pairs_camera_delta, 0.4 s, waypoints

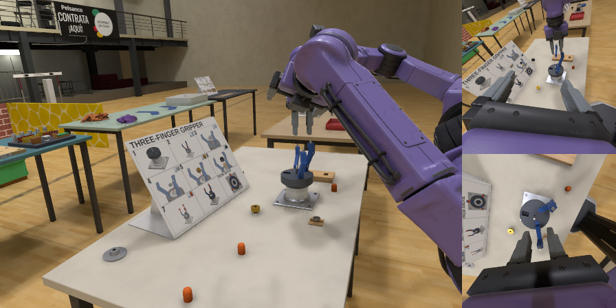R 225 -73 988, 5 96 28, 100 -5 -3, 33. L 137 -114 677, -3 13 99, 93 36 -2, 94. Base. Camera 1242, -5 -96 -28

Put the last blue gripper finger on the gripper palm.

R: position x=+18 y=-4 z=+111 rotation rx=-0.4 ry=+9.8 rz=+2.8 | L: position x=+0 y=+0 z=+0
